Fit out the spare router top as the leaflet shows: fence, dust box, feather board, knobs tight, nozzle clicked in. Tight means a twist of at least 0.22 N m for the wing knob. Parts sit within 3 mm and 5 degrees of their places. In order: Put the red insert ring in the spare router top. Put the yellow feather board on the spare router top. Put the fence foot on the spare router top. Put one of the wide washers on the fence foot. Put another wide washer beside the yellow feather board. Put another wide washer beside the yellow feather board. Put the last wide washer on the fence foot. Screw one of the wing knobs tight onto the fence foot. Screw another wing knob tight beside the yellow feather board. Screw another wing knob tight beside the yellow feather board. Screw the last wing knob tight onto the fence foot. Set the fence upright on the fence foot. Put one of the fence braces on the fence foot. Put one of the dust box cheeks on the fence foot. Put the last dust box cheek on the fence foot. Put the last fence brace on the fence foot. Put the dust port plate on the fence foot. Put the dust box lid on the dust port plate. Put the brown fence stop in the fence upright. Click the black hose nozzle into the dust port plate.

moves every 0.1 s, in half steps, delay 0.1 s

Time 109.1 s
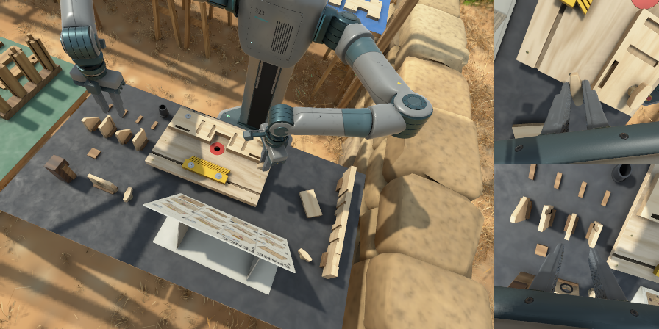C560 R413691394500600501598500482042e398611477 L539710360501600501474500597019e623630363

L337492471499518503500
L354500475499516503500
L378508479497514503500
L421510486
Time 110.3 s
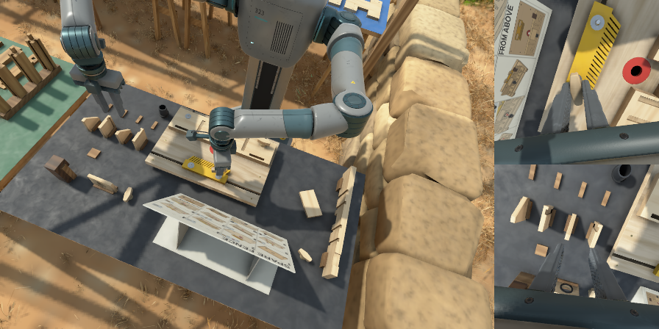C560 R413691394500600501598500482042e398611477 L503710354500600500488500599019e587633363

L505498502
hold
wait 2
L504514500e496508500
L504526498e496512500
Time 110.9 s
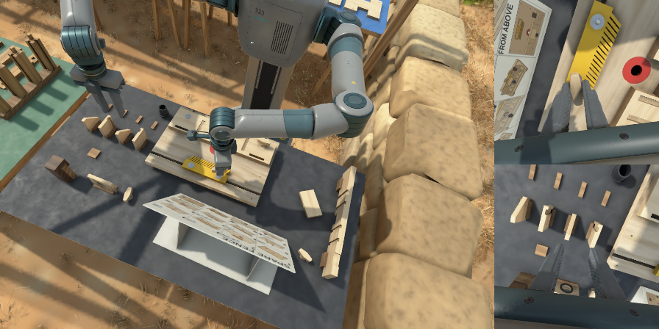C560 R413691394500600501598500482042e398611477 L503710354500600500488500599019e587633363

L504530498
L502524499
L503518501
L503514501
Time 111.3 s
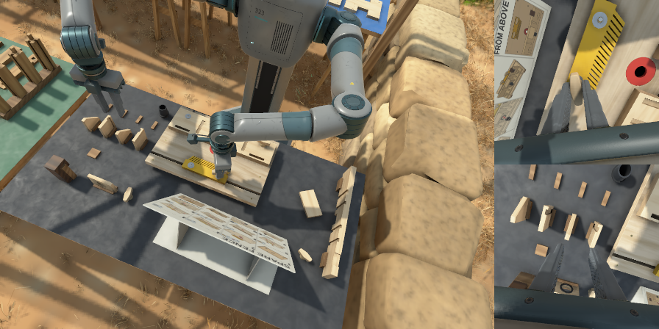C560 R413691394500600501598500482042e398611477 L503714353500600500488500599019e587634363

hold
hold
hold
L504502500500548500500
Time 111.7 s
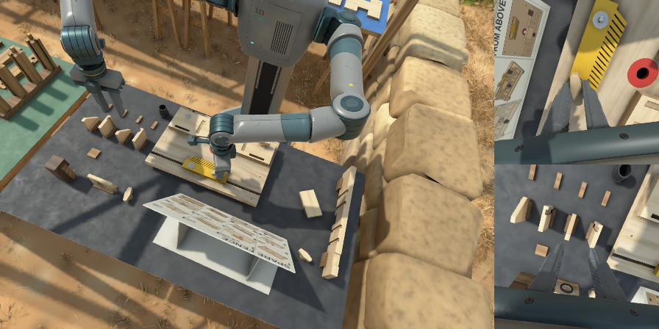C560 R413691394500600500598500482042e398611477 L503716354500600500488500599019e587635363

L504502500500594500500
L504502500500632500500
L504502500500646500500
L503502501500652500500
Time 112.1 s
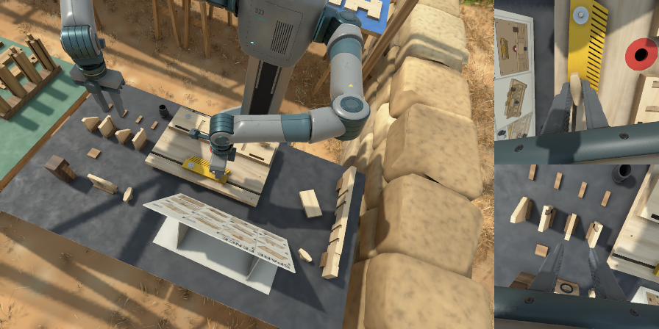C560 R413691394500600500598500482042e398611477 L503716353500600500525500597019e587636363

L503502501500652500533
L503502503500620500500
L503500501501576502500
hold
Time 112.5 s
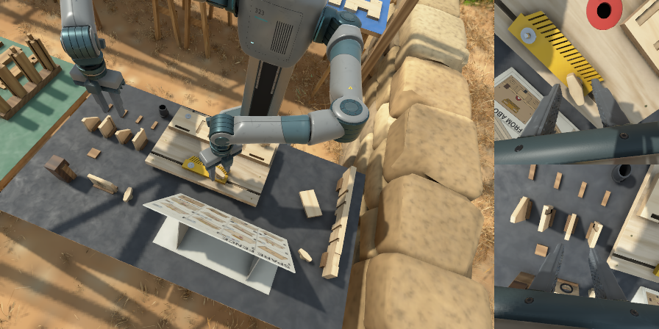C560 R413691394500600501598500482042e398611477 L503717353500600500587500550052e587638363

L503496501
L500496476500496500500
L497498442500484500500
L481498425500474500500
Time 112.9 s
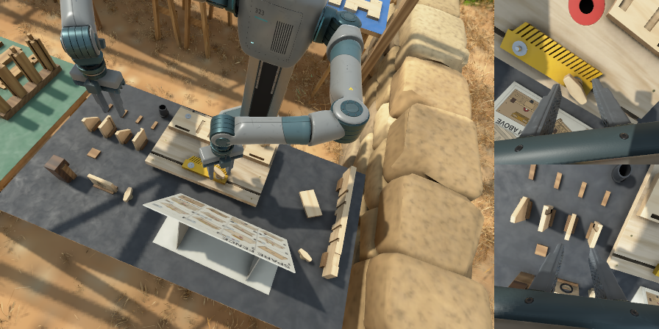C560 R413691394500600500598500482042e398611477 L503716353500600500593500536052e588639362

L459500435500470500500
L438498471498468501500
L427498514498468501500e421498521
L440498552498468501500
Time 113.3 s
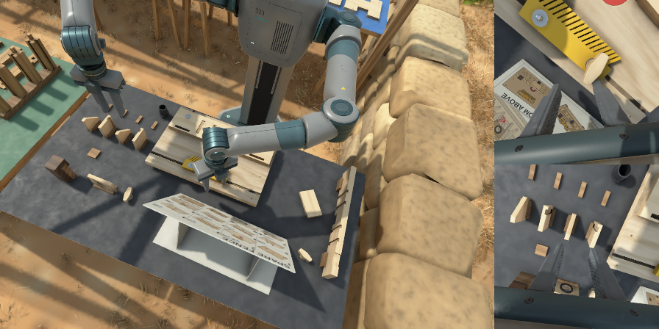C560 R413691394500600501598500482042e398611477 L498717343500600501587499550052e580640364

L465498578498468501500
L506498574498466501500
L548498557498468501500
L579498519500468500500
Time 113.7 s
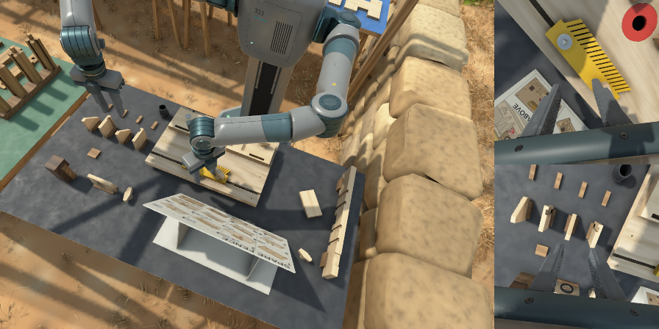C560 R412691394500600501598500482042e398611477 L491717351500600500577500564052e575638366

L594498479502468499500
L582498443502466499500
L557500419502468499500
L512500422502468499500
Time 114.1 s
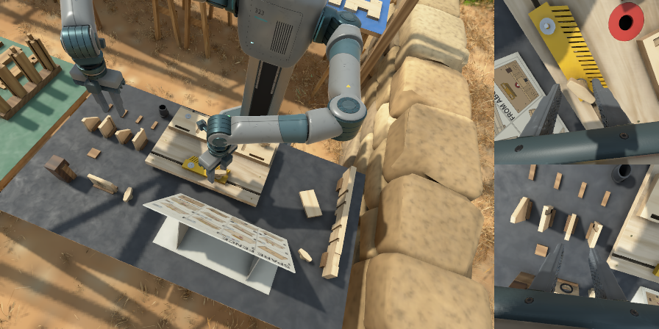C560 R413690394500600500598500482042e398611477 L503716351500600499564500577052e587637363

L470500439500468500500
L437498474500468500500
L422498512498468501500
L435498545498468501500
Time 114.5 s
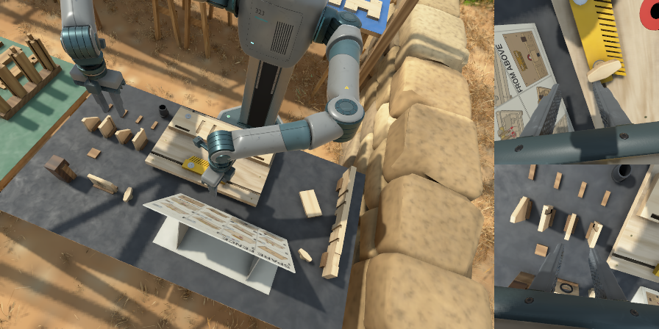C560 R413691394500600501598500482042e398611477 L503717341500600501551499586052e583639363

L463498568498468501500
L509498568498468501500
L554498559501468502500
L588498528501468502500
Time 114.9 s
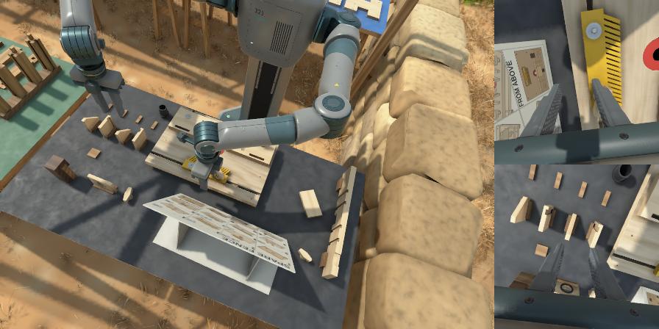C560 R412691394500600501598500482042e398611477 L494717348500600500533500594052e577638365

L603498494503468501500
L590498461502468499500
L559500437502468499500
L510500431502468499500e486502502
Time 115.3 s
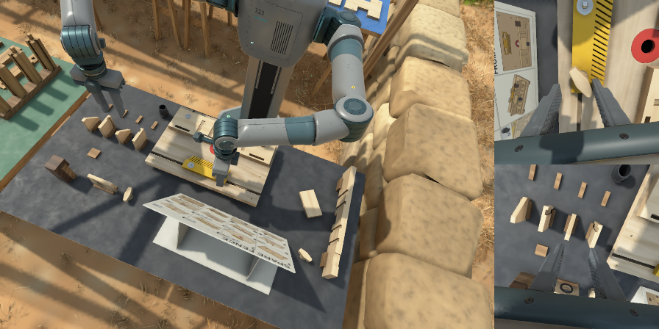C560 R413690394500600500598500482042e398611477 L507717350499600500516500599052e591637362

L465500439499468498500e441502510
L432498467499468498500e410504515
L419498500497468499500
L435498536498468501500
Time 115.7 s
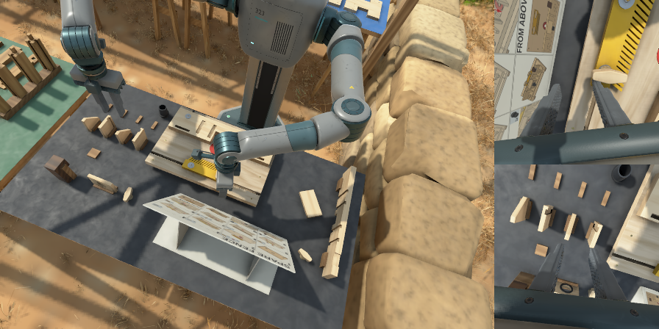C560 R413691394500600501598500482042e398611477 L505717340500600501499499600052e586637363

L468498563498468501500
L516498572498468501500
L559498570500468500500
L589498545501468502500
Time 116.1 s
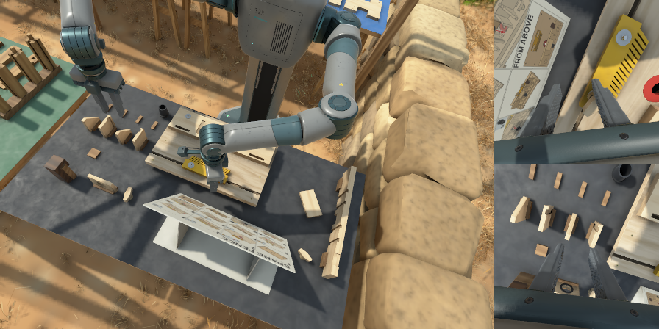C560 R413691394500600501598500482042e398611477 L497717345500600500483500599052e581637364

L603498512501468502500
L586498476501468502500
L553500447502468499500
L507500433501468497500
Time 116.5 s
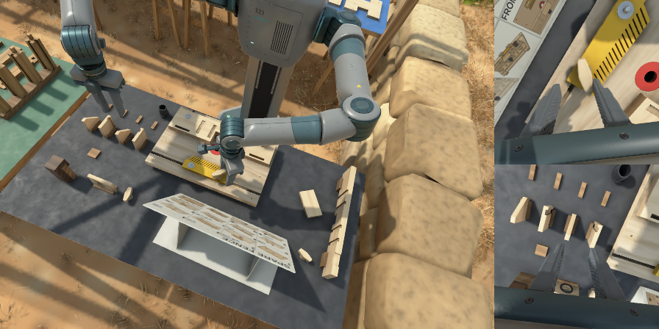C560 R413690394500600500598500482042e398611477 L511717351499600500464500593052e595635362

L463500433501468497500
L435500459500468500500
L423498491498468501500
L441498534498468501500
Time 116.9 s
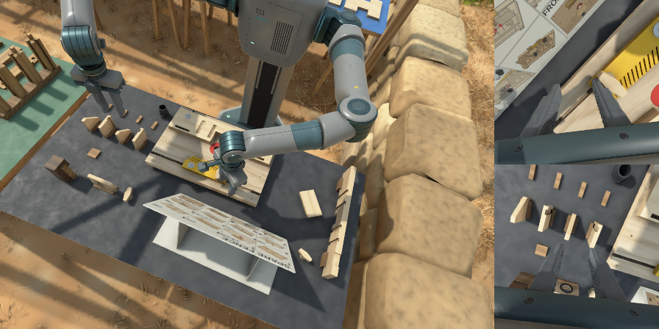C560 R413691394500600501598500482042e398611477 L509717341500600501448499585052e590637362

L470496569498468501500
L514496584498468501500
L553498586500468500500e554480493
L544498557500474500500
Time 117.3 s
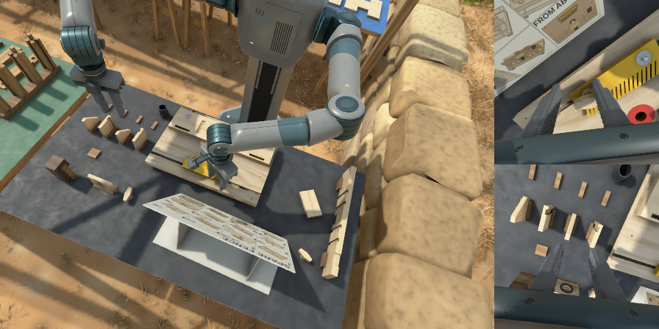C560 R413691394500600501598500482042e398611477 L502718348500600500434500575052e585636363

L506498522
L477498497
L472500493
L487500495
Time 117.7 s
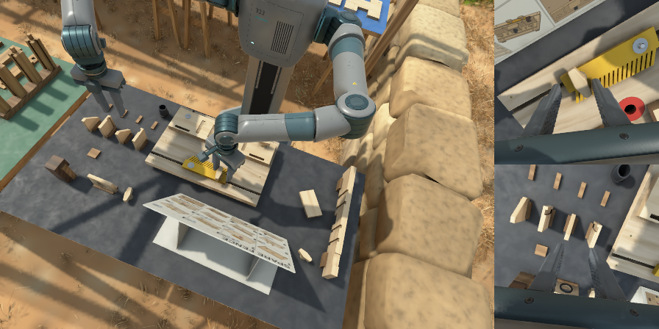C560 R413690394500600500598500482042e398611477 L505717354500600499426500567052e588634363

hold
hold
hold
L503498501501500502460
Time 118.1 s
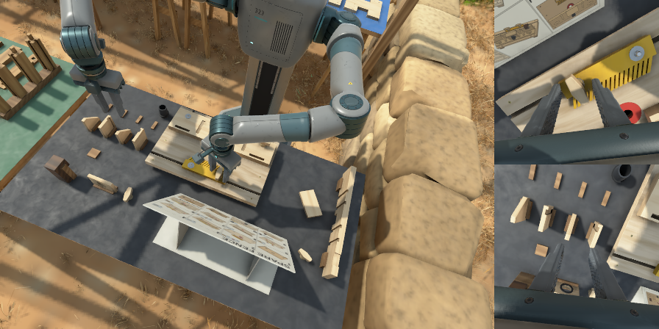C560 R413691394500600501598500482042e398611477 L503718353500600500426500567052e587634363

L501498502500500500460
L501498502500500500460
hold
L504498500500502500500
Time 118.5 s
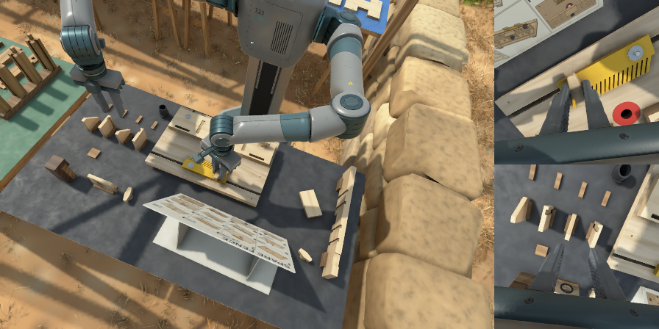C560 R413691394500600500598500482042e398611477 L503718354500600500426500567021e587634363

L504498498500532500500
L504498498500578500500
L504498498500618500500
L504498500498640501500
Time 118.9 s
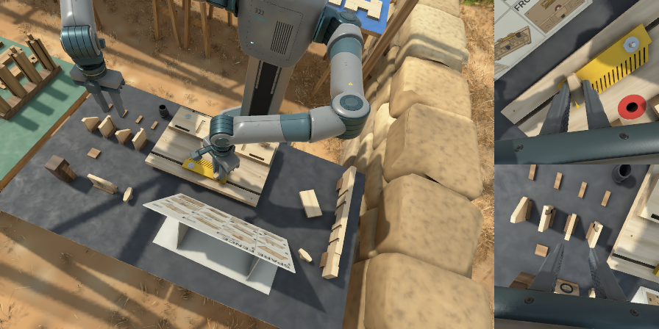C560 R413691394500600500598500482042e398611477 L503718354500600500436500577021e587635363

L504498500498634501500
L503498501498610501500
L503498501500586500500
L503498501500574500500
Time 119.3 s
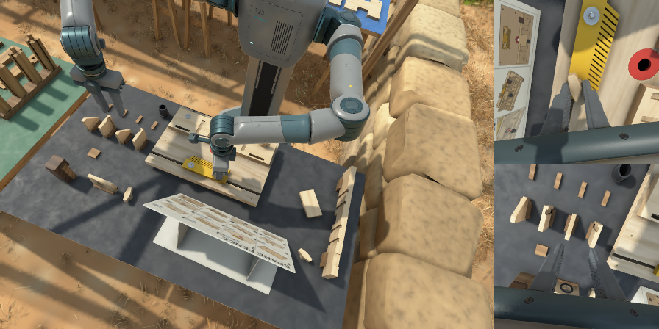C560 R413691394500600501598500482042e398611477 L503717354500600500501500600020e587637363

L503498501500568500500
L503498501500566500500
L503498503500554500500
L503498503500536500500
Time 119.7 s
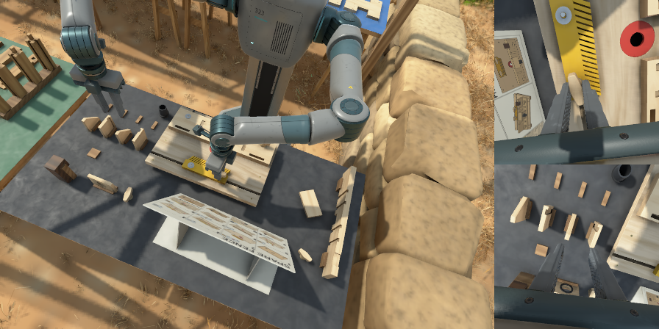C560 R413691394500600501598500482042e398611477 L503717353500600500542500591019e587637363

L503498503500520500500
hold
hold
hold
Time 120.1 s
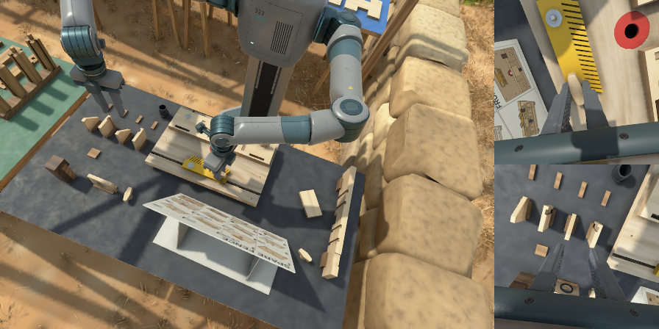C560 R413691394500600501598500482042e398611477 L503717353500600500551500586019e587638363

hold
L503498503500504500519
hold
L503500503
hold
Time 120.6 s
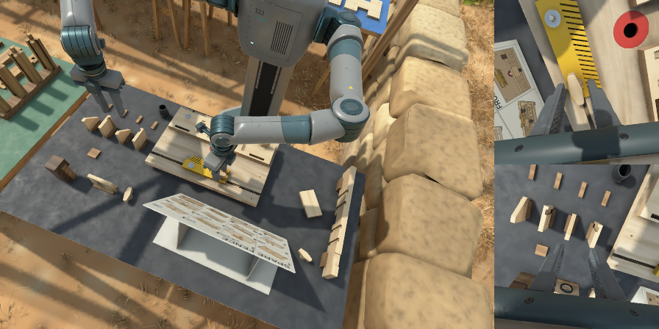C560 R413691394500600500598500482042e398611477 L503717354500600500552500585038e588638363

hold
hold
L503482501e496486502
L504464500
L514442491500502500500
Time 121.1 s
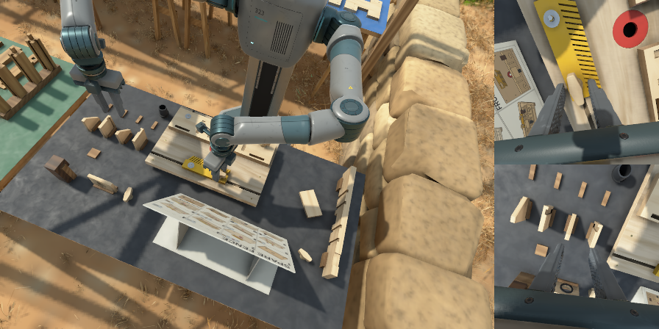C560 R413691394500600501598500482042e398611477 L503717354500600500553500585038e587637363

L528430480
L561440456500506500500
L592458431500506500500
L616478413500510500500
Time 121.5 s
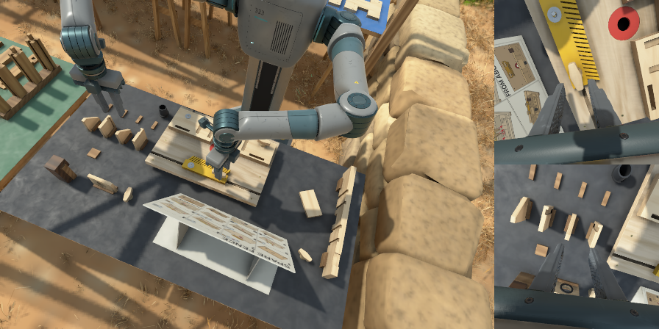C560 R413691394500600500598500482042e398611477 L507708351500600500554500584038e591632362

L628488404500510500500
L633490401500510500500
L635492401500510500500
L634492399500510500500
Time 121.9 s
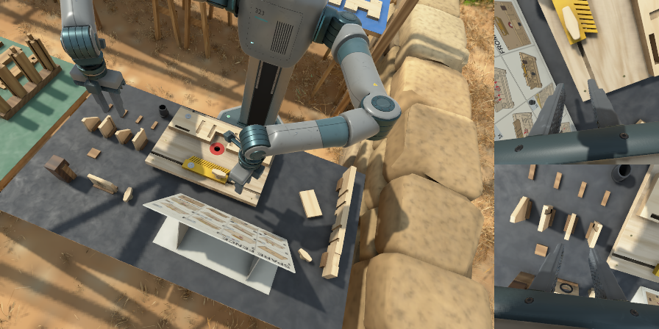C560 R413691394500600501598500482042e398611477 L525705336500600500558500581038e607632361

L636492398500510500500e571502507
L636492398500510500500
L636492398499510498500
L637492400499510498500
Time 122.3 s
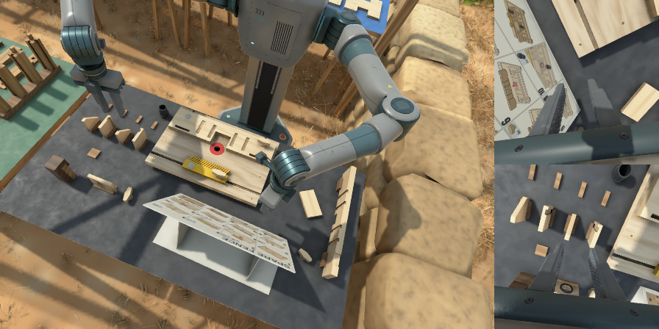C560 R413691394500600501598500482042e398611477 L546704319499600500563500578038e620632362

L635492401499510498500
L634492399497510499500
L632494400497510499500
L628498404497510499500
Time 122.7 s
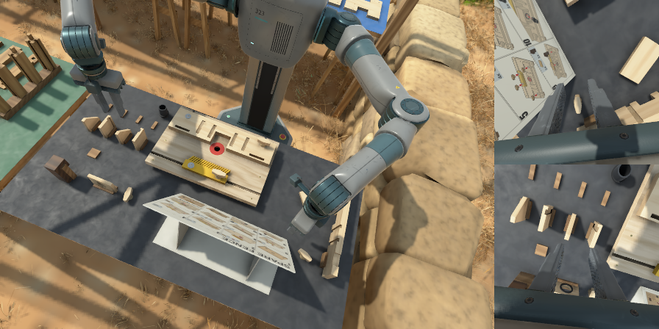C560 R413690394500600500598500482042e398611477 L567703302500600501567500574038e627633363

L615508414499510498500
L572530441
L525554469
L488572492
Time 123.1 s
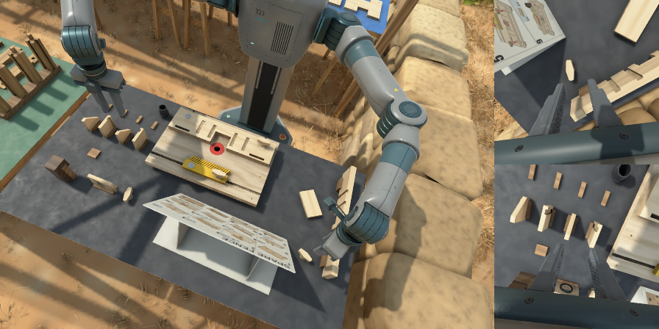C560 R413690394500600500598500482042e398611477 L585704288500600501571500571038e626636363

L470578501497500499500
L468578506
L473574504
L485554505
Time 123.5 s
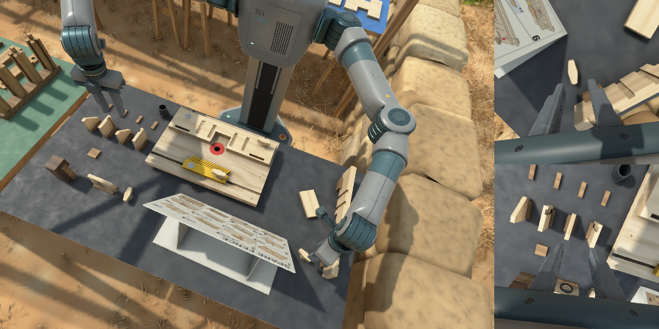C560 R413691394500600501598500482042e398611477 L582716287500600500571500570038e622642362

hold
L497510503
hold
hold
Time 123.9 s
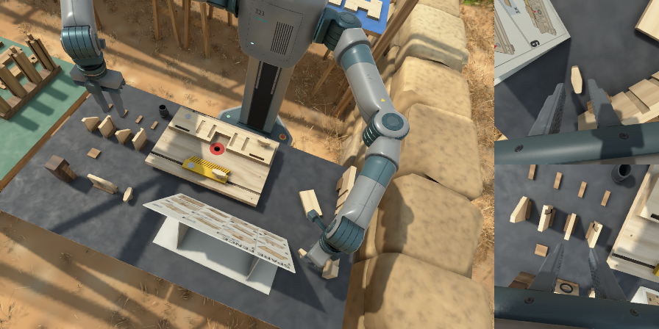C560 R413691394500600501598500482042e398611477 L580723287500600500571500570038e621646362

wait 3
L500498504
hold
hold
L499496503
hold
hold
L503516505500502500500
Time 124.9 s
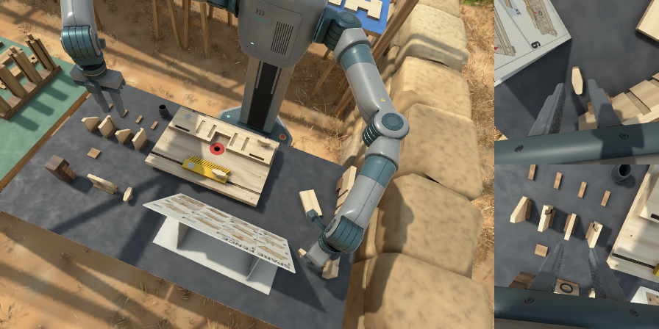C560 R413691394500600501598500482042e398611477 L580723287500600500571500570038e621646362

L505534506
L505552506
L504556505
L502546504
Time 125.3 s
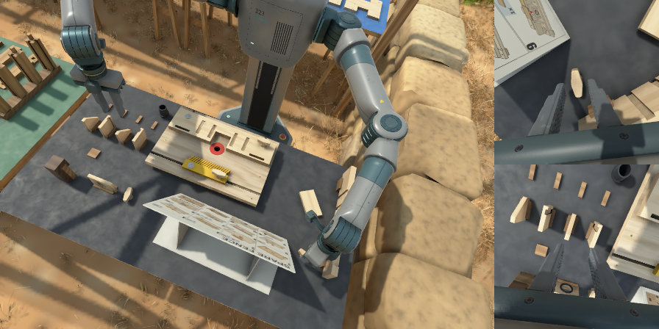C560 R413691394500600501598500482042e398611477 L580727287500600500572500570038e621648362

L501530502
hold
hold
hold
